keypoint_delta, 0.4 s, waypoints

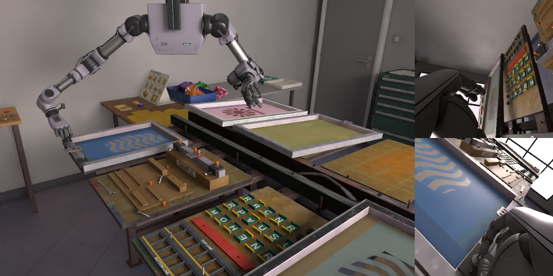R -743 627 1591, 7 100 7, 75 -1 -66, 0, tips 15 36 108, 22 56 110, 5 44 68, -12 41 60, -27 39 54. L 213 386 1380, 48 74 -47, 45 26 86, 96, tips 15 12 123, 26 -105 124, 5 -106 125, -16 -106 122, -40 -102 103. Base. Camera 668, 0 36 93, 100 0 0

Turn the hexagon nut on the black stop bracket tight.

R500500500496500503503500497t500497500i500504500m500500505r500499504l500499504 B500500500
